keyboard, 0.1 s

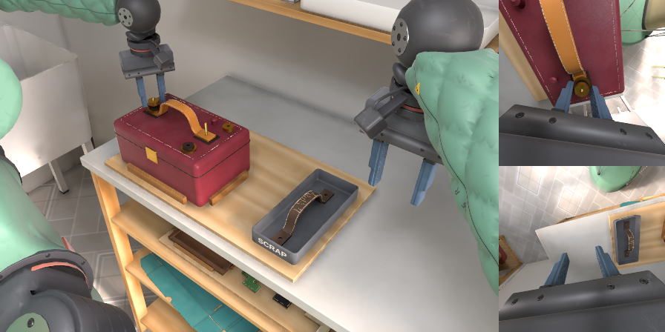R 192 396 451, 0 100 0, -77 0 64, 50. L -231 536 922, 0 100 0, -93 0 -37, 32. Camera 708, -1 63 78, 100 1 0

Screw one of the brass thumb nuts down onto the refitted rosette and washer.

L> q3 x32
